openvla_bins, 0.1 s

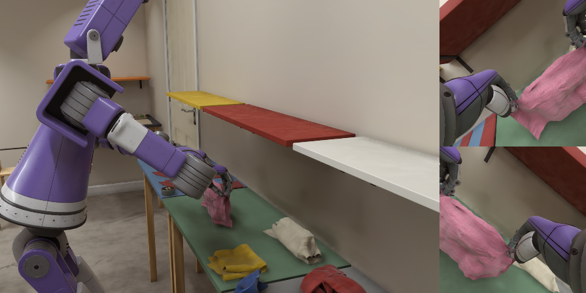R 11 157 1469, 37 87 32, 82 -47 33, 0, tips 16 41 123, 21 56 125, 4 55 124, -13 51 122. L -59 116 1667, 37 87 32, -90 42 -8, 0, tips 16 -42 122, 21 -56 124, 4 -56 124, -13 -53 122. Base. Camera 605, -2 -98 -22

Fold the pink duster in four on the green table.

136 124 130 129 129 120 0 128 128 128 128 128 128 128 128 128 128 128 128 136 124 130 131 131 121 0 128 128 128 128 128 128 128 128 128 128 128 128 128 128 128
